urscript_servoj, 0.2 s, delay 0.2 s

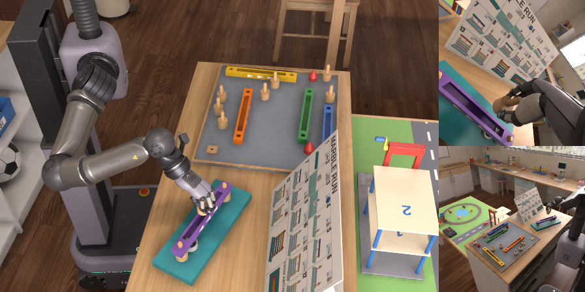R joints 130 113 74 112 -117 -84 31, 365 -505 971, 0 0 -100, 82 -57 0, 24, tips 14 20 105, 18 59 106, 2 54 105, -9 34 56. Torso joints 714. Base. Camera 422 -1283 1961, -1 70 -71, 100 -3 -3
servoj([2.2771, 1.9680, 1.2829, 1.9471, -2.0361, -1.4591, 0.5447])
rq_move(180)
set_thumb([0.014, 0.020, 0.105])
set_index([0.018, 0.059, 0.106])
set_middle([0.002, 0.054, 0.105])
set_ring([-0.009, 0.034, 0.056])
set_torso([0.714])
set_base([0.000, 0.000, 0.0000])

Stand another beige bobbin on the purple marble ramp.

servoj([2.2812, 2.0975, 1.4103, 1.8064, -1.9689, -1.4612, 0.2084])
rq_move(226)
set_thumb([0.015, 0.037, 0.101])
set_index([0.018, 0.051, 0.104])
set_middle([0.003, 0.049, 0.103])
